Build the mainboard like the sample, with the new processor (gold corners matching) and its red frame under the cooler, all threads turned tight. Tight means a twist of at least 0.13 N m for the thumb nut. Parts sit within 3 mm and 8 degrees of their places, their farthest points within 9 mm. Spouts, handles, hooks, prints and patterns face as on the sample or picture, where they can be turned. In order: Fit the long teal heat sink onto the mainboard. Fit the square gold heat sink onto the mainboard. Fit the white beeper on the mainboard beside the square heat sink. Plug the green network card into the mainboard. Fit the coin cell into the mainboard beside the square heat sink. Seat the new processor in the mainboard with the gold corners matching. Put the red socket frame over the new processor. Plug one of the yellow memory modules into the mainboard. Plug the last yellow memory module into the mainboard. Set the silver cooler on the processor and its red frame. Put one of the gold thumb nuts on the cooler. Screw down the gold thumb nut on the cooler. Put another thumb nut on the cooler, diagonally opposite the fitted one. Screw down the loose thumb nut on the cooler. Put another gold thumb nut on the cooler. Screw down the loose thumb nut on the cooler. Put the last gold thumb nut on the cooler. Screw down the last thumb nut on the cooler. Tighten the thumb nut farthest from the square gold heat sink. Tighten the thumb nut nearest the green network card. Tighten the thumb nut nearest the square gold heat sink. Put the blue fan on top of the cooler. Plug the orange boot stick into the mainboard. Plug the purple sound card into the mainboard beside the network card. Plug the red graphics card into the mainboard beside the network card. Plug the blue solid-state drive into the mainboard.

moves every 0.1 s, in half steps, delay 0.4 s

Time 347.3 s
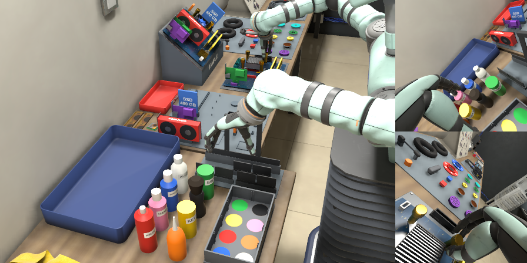C536 R562697654501600501546499589023t513521605i520557605m505558606e624635636 L512654440506600498594494466080t513510603i518411604m503410605e591609388

R503496497500392500500
R500496497499390501500
R500496497499390501500
R503496497499396501500
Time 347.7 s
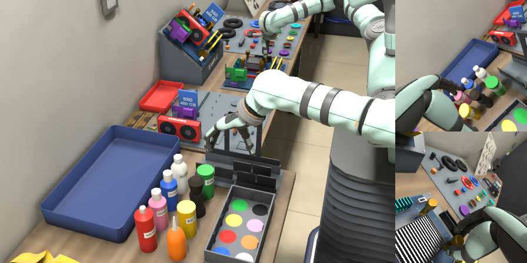C536 R562697654501600500505500600023t513521605i520557605m505558606e631634638 L512655440506600498594494466080t513510603i518411604m503410605e591609388

R504496498499400501500
R503494500500406503500
R501494501500412503500
R501496501499414501500t500506500i500496500m500495500
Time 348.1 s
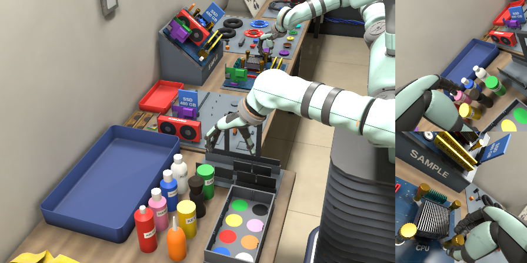C536 R562697653502600500431501572023t513521605i520557605m505558606e648630638 L512654440506600498594494466080t513510603i518411604m503410605e591609388

R501496501499410501500t500507500i500495500m500494500
R501496499499404501500i500494500m500494500
R500494497497398503500t500506500i500494500m500493500e444540509
R501494499497408503500t500501499i500494500m500499499
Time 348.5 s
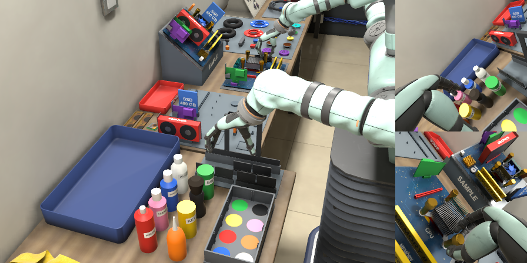C536 R563697653501600501401501511023t513521605i520557605m505557606e654628637 L512654440506600498594494466080t513510603i518411604m503410605e591609388

R500496497500482503500t500505498i500498499m500497498
R500498497501564499500t500512496i499496498m500495497
R504496498501598499500t500519494i499495497m500493497
R503496497501598501500t501520493i498493497m499492496
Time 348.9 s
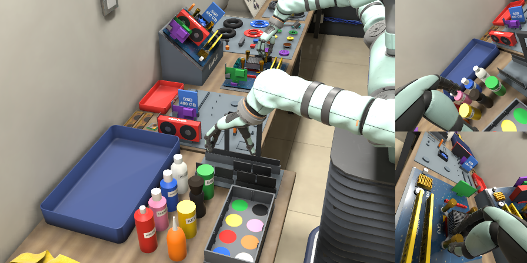C536 R563697653500600500418500442013t513526606i520551606m505552607e646635639 L512654441506600498594494466080t513510603i518411604m503410605e591609388

R500496497501592501500m499491496
R498496496500586500500t503517494
R497496497499586501500
R499496499501590501500
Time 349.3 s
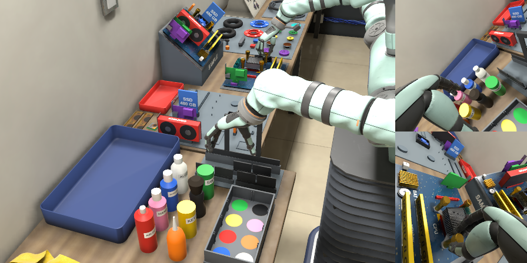C536 R563697653501600501402501482011t512528605i520550605m506552606e650632638 L513654440506600498594494466080t513510603i518411604m503410605e591609388

R497494500501596501500
R499494501501602501500
R499494501503608500500e431520506
R499494501503608500500
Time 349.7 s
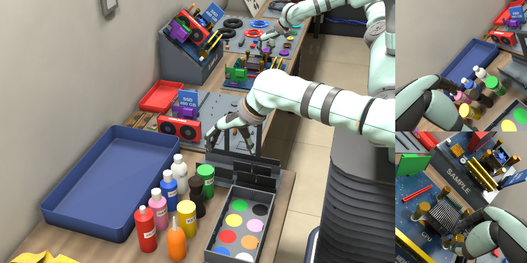C536 R563697653501600499412501547010t512528605i520550605m505551605e653628637 L512654441506600498594494466080t513510603i518411604m503410605e591609388

R499494501501608499500t502513496i499494499m500494498
R500494503501608499500t501505499i500498500m500498500
R501494501503592497500t501500500i500501500m500501500
R501496501503516497500t500499500i500502500m500501500
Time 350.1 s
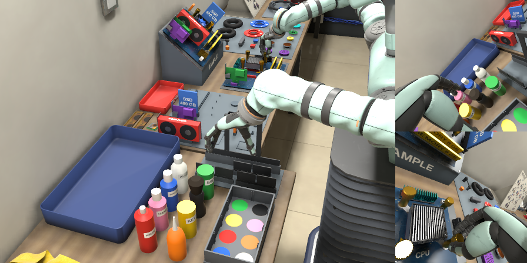C536 R563697653500600499470501595010t512528605i520550605m505551605e644631638 L512655440506600498594494466080t513510603i518411604m503410605e591609388

R500496500501436499500t500499499i500503499m500502499
R504496498500400500500t500498500i500503500m500502500
R504496498500392500500t500495500i500505500m500505500
R503496497500392500500t500495500m500504500
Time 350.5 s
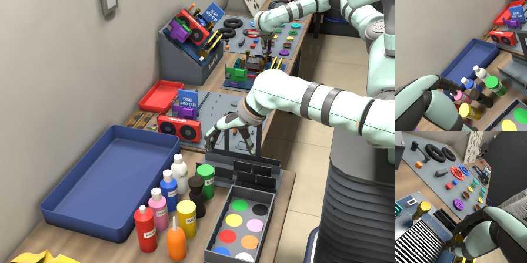C536 R562697653500600500536500593013t512526605i520551605m505553606e627635637 L512655440506600498594494466080t513510603i518411604m503410605e591609388

R500496497500392500500t500497499
R501498499500394500500
R504498498499398501500t500501500m501500500
R506496500499406501500
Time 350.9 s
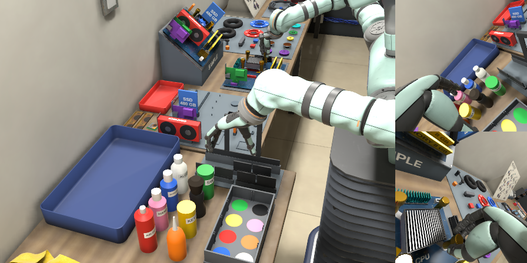C536 R562697653501600500465500594020t512523605i520555605m505556606e641633639 L513654440505600498594494466080t513510603i518411604m503410605e591609388

R504494501499412501500
R501496501499414501500t500504500i500497500m500496500
R501498501499410501500t500506500i500496500m500495500e475518507
R500496500500404503500i500495500m500494500
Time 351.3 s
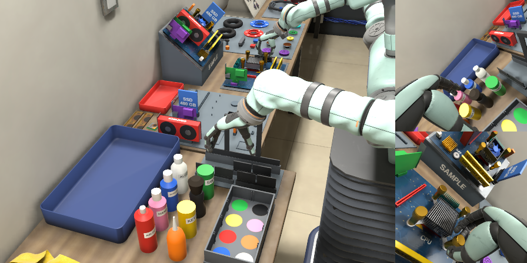C536 R563697653501600500410501543024t512521604i520557605m505557605e653629637 L512654440506600498594494466080t513510603i518411604m503410605e591609388

R501494499500398503500t500505500i500495500m500494500
R503496497499408501500t500500499i500495500m500494500
R500496497499482501500i500495500m500499499
R500498497500562500500t500506498i500499499m500497498
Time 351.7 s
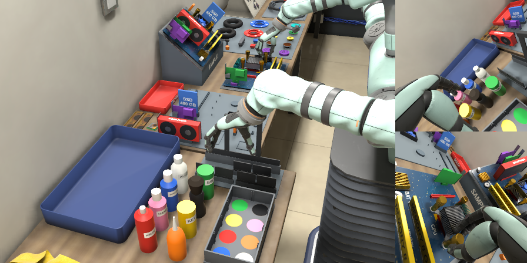C536 R563697653501600500403501477016t513525605i520554605m506554606e652630637 L512654440506600498594494466080t513510603i518411604m503410605e591609388

R504496498501596499500t500515497i499498499m500496498
R504496498501600499500t502520495i499495498m499493497
R500496497501594501500t503518494i499493497m499491496
R498496496500586503500t503516494i499492497m499490495
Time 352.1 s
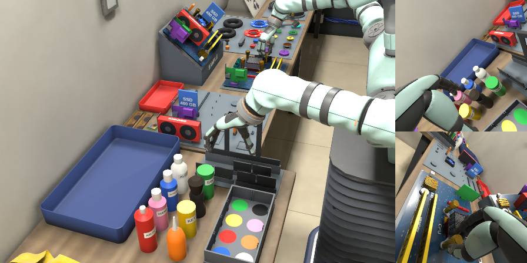C536 R563697653500600500415500447014t513524604i520549606m506551606e644636639 L512655441506600498594494466080t513510603i518411604m503410605e591609388

R497498497499584501500
R499496499500590500500
R499496499501598501500m500491496
R497496500503604503500e448514507
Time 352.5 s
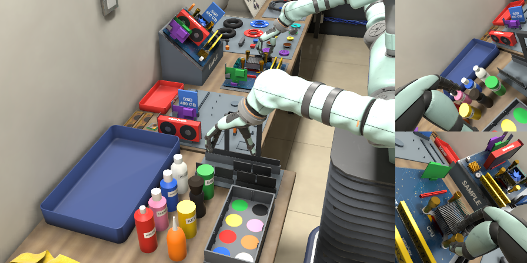C536 R563697653501600500401501516010t512528604i520550605m505552606e653629637 L513654440506600498594494466080t513510603i518411604m503410605e591609388

R497496500503608500500
R499496501503608500500
R499496501503608500500t502512496i498495498m499493497
R500496503503608500500t501504499i499498499m500498499
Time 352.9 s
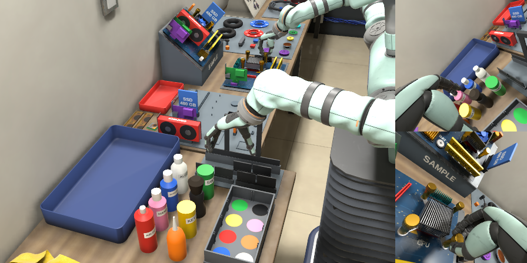C536 R563697653501600499435501576010t512528604i521550605m505551605e651630637 L512654440506600498594494466080t513510603i518411604m503410605e591609388

R500494503503594500500t500499500i500501500m500501500
R500494500501518499500i501502500m500502500
R501496499501436499500t501499500i501503500m500502500
R504496498501400501500t501498500i500503500m500502500e573488508
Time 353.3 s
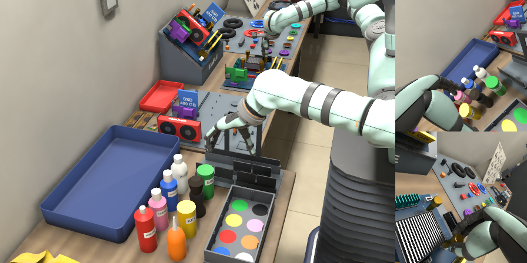C536 R563697653500600499510501599011t512527604i520550605m505551605e635634638 L512654440506600498594494466080t513510603i518411604m503410605e591609388

R504496498501394501500t500496500i500505501m500504500
R503496497500392500500t500496500
R500498497500392500500t500498500i500503500
R500498497499394501500
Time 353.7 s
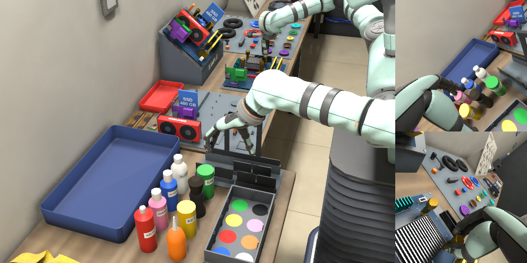C536 R562697653501600500505500600015t512525605i521552605m505554605e632635638 L512655440506600498594494466080t513510603i518411604m503410605e591609388

R504496498497398500500
R503494500499406501500
R501496501499414504500
R503498503499416501500t501505500i499497500m500496500
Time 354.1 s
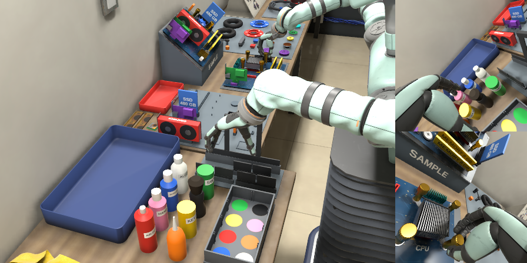C536 R562697653501600501431501573023t512521605i521556605m505557605e648630638 L512654440506600498594494466080t513510603i518411604m503410605e591609388

R501496501499410501500t501506500i499496500m500495500
R501496499499402501500t500506500m500495500
R501496499499398501500t500505500i500496500m500494500
R501496499499400501500t500500499i500496501m500497500e432540507
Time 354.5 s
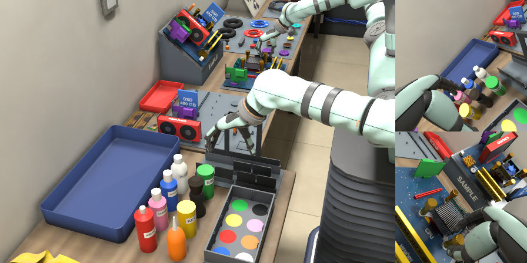C536 R563697653501600500401501512023t512521605i521557605m505557605e653628637 L512654440506600498594494466080t513510603i518411604m503410605e591609388

R501496496500436503500t500500499i500496500m500500499
Rt500506498i500499499m500497498
Rt500513497i500498499m500495498
Rt500516496i499498499m500494498
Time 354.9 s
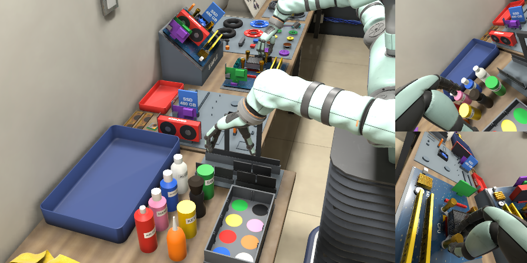C536 R563697653500600500418500442013t513526605i520552605m505552606e646635639 L512654441506600498594494466080t513510603i518411604m503410605e591609388

R501496499500508500500t500514496
R500496497499544499500t500514495i499496498m499493497
R500496497500584497500t500515495m499492497
R500496497501600499500t500514495
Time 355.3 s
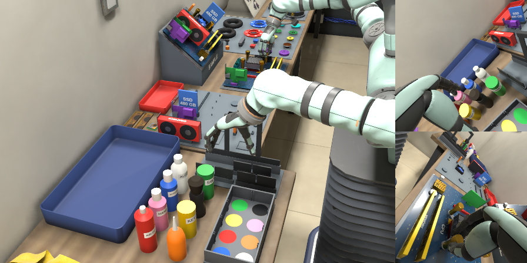C536 R563697653499600500431499428012t513527604i520550605m505552605e641637639 L513654441506600498594494466080t513510603i518411604m503410605e591609388

R499496499501600501500t500516495
R499496499501592501500t501517494i499495498m500491496
R499496499499586501500
R499498499499586501500
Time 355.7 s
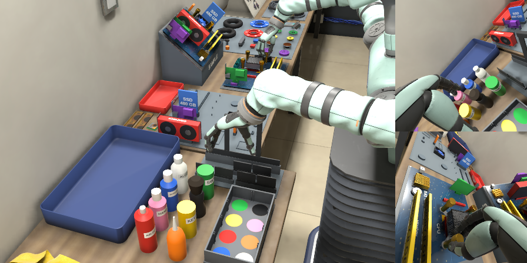C536 R563697653501600500407501464011t513528604i520550605m505552605e647634638 L513654440506600498594494466080t513510603i518411604m503410605e591609388

R499496499501590501500
R499496501503596500500
R499496501503604500500
R500496503503608500500e430520507
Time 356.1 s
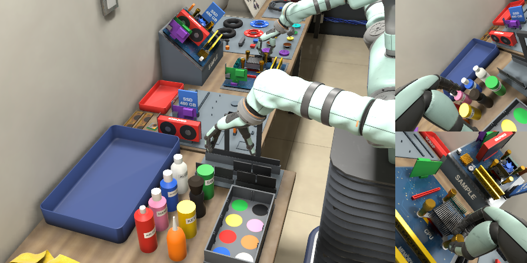C536 R563697653501600499405501531010t513528604i519550604m505552605e653628637 L512654440506600498594494466080t513510603i518411604m503410605e591609388

R500496503500608500500
R500496503501608499500t501512496i500497499m500493497
R502496504503608497500t500504499i500499500m500497499
R503496503503594497500t500499500i500501500m500501500
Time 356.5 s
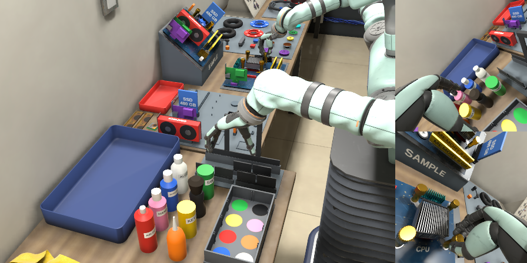C536 R563697653500600500451500587010t513528604i519550604m505552605e648630638 L512654440506600498594494466080t513510603i518411604m503410605e591609388

R501496501501518499500t500499500i500502500m500502500
R501496499500436497500t500499500i500503500m500502500
R504496498499400499500t500498500i500503500m500502500e573488508
R504496498500392500500t500497500i500503500m500503500
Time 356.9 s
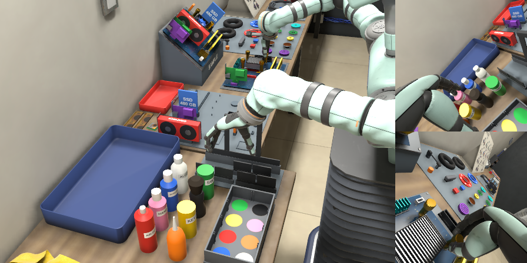C536 R562697653499600500529500596012t512527605i520550604m505552605e630634638 L512654440506600498594494466080t513510603i518411604m503410605e591609388

R504498498500390500500t500497499i500501500m500503500
R501498499500392500500t500497500i500501501
R501496499500396500500i500502501
R504496498500398500500
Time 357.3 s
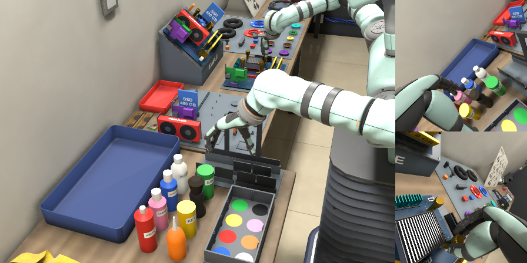C536 R562697653500600500485500599017t512525605i520553604m505555606e636633638 L513654440506600498594494466080t513510603i518411604m503410605e591609388

R504496501499406501500i500502500
R503496503499414501500
R503498503499414501500t500505500i500496500m500495500
R501496501499410501500t500506500m500494500
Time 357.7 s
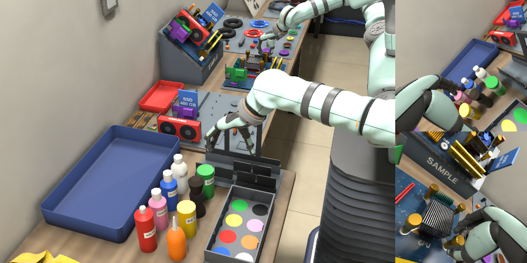C536 R562697652501600500419501558022t512522605i520555605m505557606e651629637 L512654440506600498594494466080t513510603i518411604m503410605e591609388

R500496500499404501500t500506500i500495500m500494500
R501496499499398501500t500506500i500495500m500494500
R501496499500408503500t500501500i500495500m500499500e440536508
R501496499500482503500i500495500m500500499
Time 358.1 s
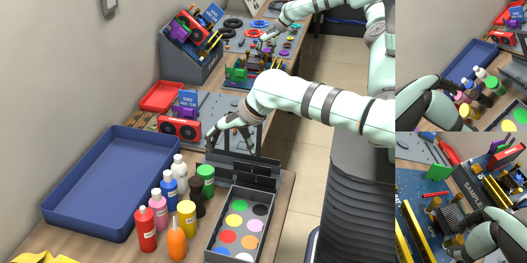C536 R563697653501600500400501495019t512523605i520555605m505555606e653629637 L512654440506600498594494466080t513510603i518411604m503410605e591609388

R500496497500562500500t500507498i500498499m500496498
R503496497501596499500t500514495i499497498m500493497
R503496497501600499500t502520493i498494497m499491496
R500496497500594500500i498493497m499490496
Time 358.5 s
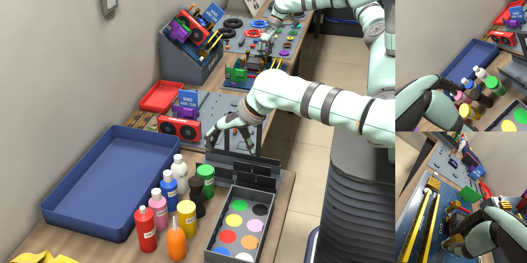C536 R563697653499600500423499436013t513525605i520550606m505552606e643636639 L512654441506600498594494466080t513510603i518411604m503410605e591609388

R498496496500586503500t503517494i498492497
R500496497500584503500
R499496499500590500500
R497496500501598501500t504517494
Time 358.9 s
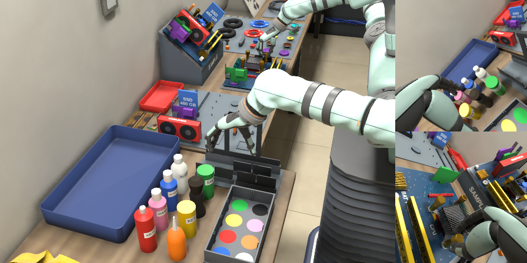C536 R563697653502600501400502500011t512528604i520550605m505552605e652630637 L513654440506600498594494466080t513510603i518411604m503410605e591609388

R499494501501604501500
R499494501503606500500e430522507
R499496501503608500500
R499496501501608499500t502514496i499494498m500494497
